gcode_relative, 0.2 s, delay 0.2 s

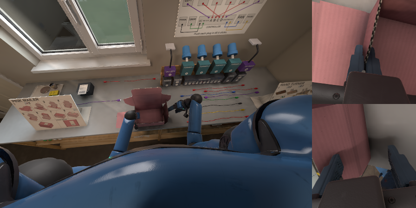R 427 -204 121, 12 56 -82, -4 -83 -56, 75. L 462 108 39, 38 -2 -92, -3 -100 1, 7. Base. Camera 94 -11 887, 48 -8 -88, -16 -99 0

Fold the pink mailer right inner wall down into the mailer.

T1 G91 G1 X0.5 Y11.3 Z2.6 A-3.7 B-0.5 C-0.3 S78.0
T2 G91 G1 X0.0 Y0.0 Z0.0 A0.0 B0.0 C0.0 S0.0
